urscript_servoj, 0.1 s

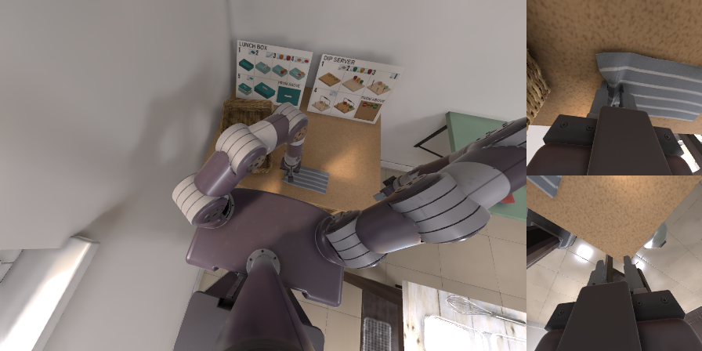R joints 44 32 32 102 0 13 -89, 309 -427 963, 1 -1 -100, 71 -71 1, 34. L joints -34 63 30 77 15 9 18, 378 -32 813, 0 -5 -100, -3 -100 5, 24. Torso joints 844. Base. Camera -4 13 1693, 35 9 -93, 25 -97 0
servoj([0.7625, 0.5500, 0.5627, 1.7824, 0.0008, 0.2325, -1.5504]) # right
rq_move(162) # right
servoj([-0.5847, 1.0986, 0.5202, 1.3442, 0.2552, 0.1582, 0.3076]) # left
rq_move(189) # left
set_torso([0.844])
set_base([0.000, 0.000, 0.0000])

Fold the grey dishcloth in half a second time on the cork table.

servoj([0.7627, 0.5500, 0.5616, 1.7814, 0.0013, 0.2350, -1.5511]) # right
servoj([-0.5858, 1.0902, 0.5566, 1.3089, 0.3451, 0.1618, 0.2260]) # left
rq_move(198) # left
set_base([0.000, 0.000, 0.0002])
